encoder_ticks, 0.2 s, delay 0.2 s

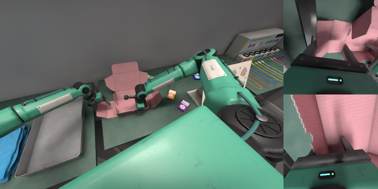R joints 79 47 -115 113 69 -56 -1, 467 -195 16, 2 12 -99, 96 -28 -1, 69. L joints 76 23 -99 85 91 -64 43, 588 27 63, -10 -26 -96, -26 -92 28, 92. Torso joints 680. Base. Head -29 52. Camera 117 -35 685, 55 -30 -78, -48 -88 0
2941,2581,742,3335,2828,1406,2040,69,2914,2315,920,3011,3087,1323,2540,92,680,0,0,2048,1722,2635

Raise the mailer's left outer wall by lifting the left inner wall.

2931,2575,740,3310,2858,1421,2009,70,2947,2284,945,3039,3124,1320,2585,65,678,0,0,2048,1722,2635
